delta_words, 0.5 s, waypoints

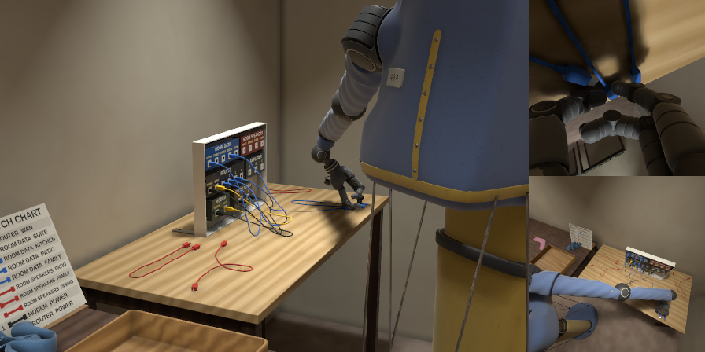R 392 725 2560, 64 77 0, 53 -44 72, 0, tips 0 -26 166, 15 1 171, -15 -25 119. Base. Camera 1573, 0 23 97, 100 0 0

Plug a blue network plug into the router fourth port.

R left 9 up 59 near 6 ccw 14t500514495i500477484m500500500 B500500501
